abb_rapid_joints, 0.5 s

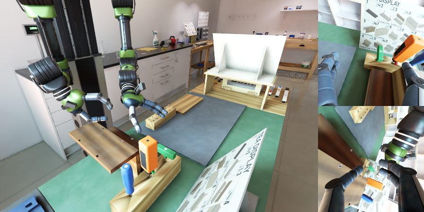R joints 27 -16 131 21 -104 -71, 431 -227 223, 61 64 -47, 24 41 88, 36, tips 0 -27 145, 12 26 146, -12 26 147. L joints -43 6 95 0 -32 116, 584 -135 195, 84 0 -54, 6 -99 9, 126, tips 0 80 142, 12 -79 143, -12 -79 143. Torso joints 727. Base. Camera 932 -538 534, -55 70 -46, 79 61 -1
T_ROB_R: MoveAbsJ [27.4,-16.0,131.3,20.8,-103.5,-70.6], vmax, fine, tool0;
T_ROB_R: g_MoveTo 35.6;
T_ROB_R: Set_thumb [0.0,-26.7,145.5];
T_ROB_R: Set_index [11.5,26.0,146.4];
T_ROB_R: Set_middle [-11.5,25.9,146.6];
T_ROB_L: MoveAbsJ [-42.7,6.2,94.8,0.0,-31.5,116.5], vmax, fine, tool0;
T_ROB_L: g_MoveTo 126.1;
T_ROB_L: Set_thumb [0.0,80.5,141.6];
T_ROB_L: Set_index [11.5,-78.9,143.2];
T_ROB_L: Set_middle [-11.5,-79.0,143.4];
Set_torso [726.6];
Set_base [0.0,0.0,0.0];

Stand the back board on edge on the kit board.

T_ROB_R: MoveAbsJ [-1.0,-13.4,131.6,15.7,-110.2,-44.1], vmax, fine, tool0;
T_ROB_R: g_MoveTo 35.5;
T_ROB_R: Set_thumb [0.0,-26.8,145.4];
T_ROB_R: Set_index [11.5,25.5,146.3];
T_ROB_R: Set_middle [-11.5,26.3,146.5];
T_ROB_L: MoveAbsJ [-34.1,-5.0,110.3,-3.4,-38.2,133.6], vmax, fine, tool0;
T_ROB_L: Set_thumb [0.0,81.6,141.0];
T_ROB_L: Set_index [11.5,-80.3,142.4];
T_ROB_L: Set_middle [-11.5,-80.5,142.7];
